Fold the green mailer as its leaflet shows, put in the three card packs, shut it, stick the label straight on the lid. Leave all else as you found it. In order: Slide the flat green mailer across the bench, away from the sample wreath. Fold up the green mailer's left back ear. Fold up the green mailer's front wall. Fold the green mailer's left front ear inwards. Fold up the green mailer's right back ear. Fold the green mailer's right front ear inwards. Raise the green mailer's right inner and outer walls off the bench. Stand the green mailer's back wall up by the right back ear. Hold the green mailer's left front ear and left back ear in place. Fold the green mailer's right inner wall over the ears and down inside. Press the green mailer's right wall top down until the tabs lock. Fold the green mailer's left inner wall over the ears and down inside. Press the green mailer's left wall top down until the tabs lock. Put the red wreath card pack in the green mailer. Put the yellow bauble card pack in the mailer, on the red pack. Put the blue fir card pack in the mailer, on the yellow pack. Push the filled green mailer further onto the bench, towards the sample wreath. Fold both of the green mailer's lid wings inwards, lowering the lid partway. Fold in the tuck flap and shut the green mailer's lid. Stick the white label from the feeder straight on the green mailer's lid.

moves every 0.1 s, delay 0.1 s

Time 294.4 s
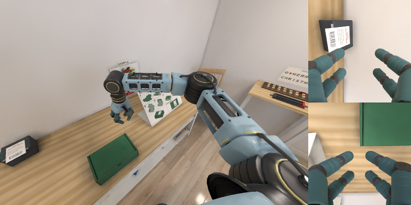C540 R459601340493599508424500435017t518483631i519517631m481517631r481483631e540548327 L324609299436550559463413534046t519531631i519469631m481469631r481531631e376560195

R501511499e498512500 L501511499e500512502
R501520500e498519500 L501520500e500519503
R501526500e499524500 L502525500e500522504
R502524500e499523500 L502523500e500521503
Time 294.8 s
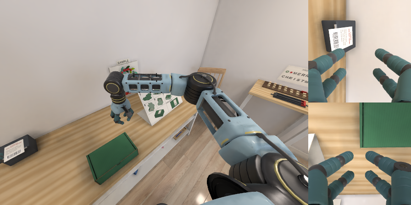C540 R459603340493599508424500435017t518483631i519517631m481517631r481483631e540548327 L324611299436550559463413534046t519531631i519469631m481469631r481531631e377560195

R502521499e499521500 L502520500e500520502
R502518499e499519500 L502518499e499519502
R502520499e498521500 L502520499e499521502
R501522499e498524500 L501521499e499524502
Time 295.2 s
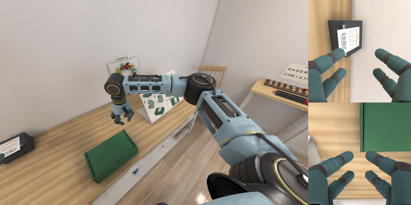C540 R459604340493599508424500435017t518483631i519517631m481517631r481483631e540549327 L324612299436550559463413534046t519531631i519469631m481469631r481531631e376560196

R501524500e498526500 L501523500e500526502
R501521500e498523500 L501520500e499523501
R502518499e499521500 L502518500e499522501
R502511499e499516499 L502510499e501517499
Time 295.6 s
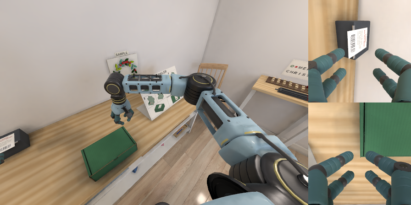C540 R459603340493599508424500435017t518483631i519517631m481517631r481483631e540548327 L324611299436550559463413534046t519531631i519469631m481469631r481531631e376560196

L501504499
hold
hold
hold
L501501500501500501500t500499500i500501500m500501500r500498500
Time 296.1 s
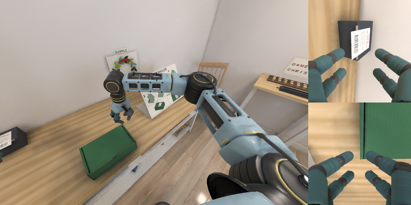C540 R459601340493599508424500435017t518483631i519517631m481517631r481483631e540549327 L324609299436550559463413534046t519531631i519469631m481469631r481531631e376560195

L498509502504500505500t500488500i500512500m500512500r500488500
L495518504508500509500r500488500
L493525506511501513500t500488500i500512500m500512500r500488500
L492527508513501514500t500494499i500508498m500509498r500491498
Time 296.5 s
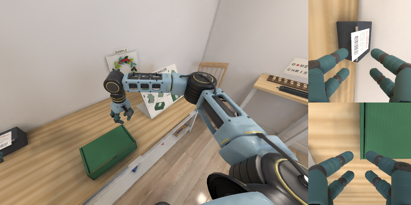C540 R459601340493599508424500435017t518483631i519517631m481517631r481483631e539549327 L322612300434544561468410530029t519522631i519477631m481477631r481523631e376562197

L491525510512502513500t500497500i500504500m500504500r500496500
L490522512510502510500t500493498i500510497m500510497r500489497
L487516514506501507500t500499500i500499500m500499500r500500501
L484510517i500498501m500498501
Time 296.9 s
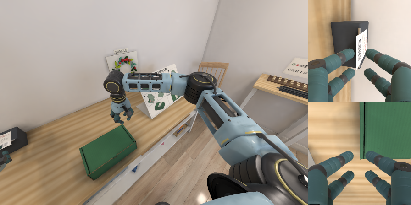C540 R459601340493599508424500435017t518483631i519517631m481517631r481483631e540549327 L318621304430525567482403517013t519515631i519485630m481486630r481514630e377570203

L485505515t500503501
L489501511t500496500i500502501m500503501r500496500
L493499507i500504500
L496498504t500495500i500505500m500505500r500494500
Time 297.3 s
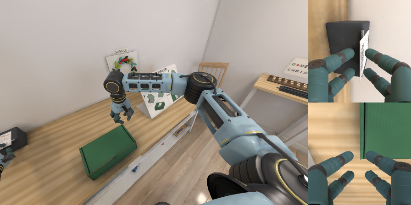C540 R459601340493599508424500435017t518483631i519517631m481517631r481483631e540549327 L313624309429521568485402515014t519515631i519484631m481485631r481514631e379575210

R501500499 Lt500496500i500505500m500505500r500495500
Lt500496500i500504500m500505500r500495500
Lt500496500i500505500m500505500r500495500
Lt500496500i500505500m500505500r500499500
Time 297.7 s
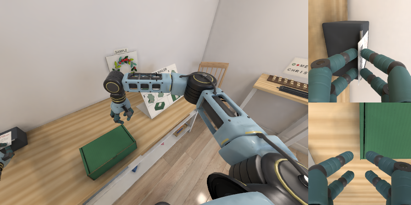C540 R459602340493599508424500435017t518483631i519517631m481517631r481483631e539549327 L312624311429521567485402515002t519508631i519490631m481491631r481508631e379575212

Lt500501500i500505500
L501498499t500494497i500510495m500511494r500487494
L502495498t500486492i500520488m500522487r500476486
L504490496t500479488i500527481m500529480r500468478
